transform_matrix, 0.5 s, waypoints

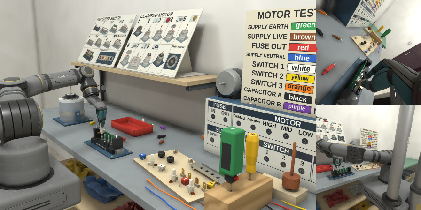R 420 231 90, 0 -4 -100, -7 -100 4, 0, tips 13 31 104, 13 47 106, 5 38 53. Base. Camera -135 -810 442, 61 76 -23, 78 -63 0
matrix: 0.997 -0.073 0.001 0.420 -0.072 -0.997 -0.042 0.231 0.004 0.041 -0.999 0.090; gripper: 0.000; thumb: 0.013 0.031 0.104; index: 0.013 0.047 0.106; middle: 0.005 0.038 0.053
base: 0.000 0.000 0.000

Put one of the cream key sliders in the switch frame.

matrix: 0.997 -0.072 0.002 0.420 -0.072 -0.997 -0.042 0.231 0.005 0.041 -0.999 0.079; thumb: 0.015 0.040 0.101; index: 0.015 0.038 0.102; middle: 0.005 0.037 0.053
